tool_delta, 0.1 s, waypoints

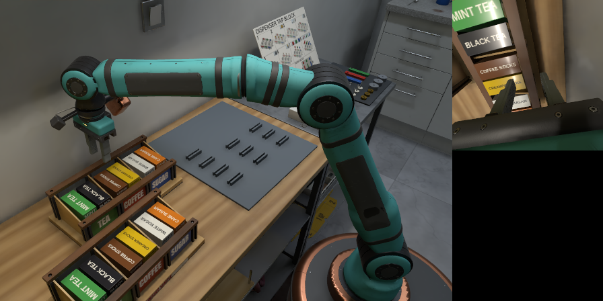R -307 638 779, 0 100 0, -80 0 60, 45. Camera 780, 3 62 79, 100 -5 0

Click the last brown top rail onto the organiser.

R500486460500500500501
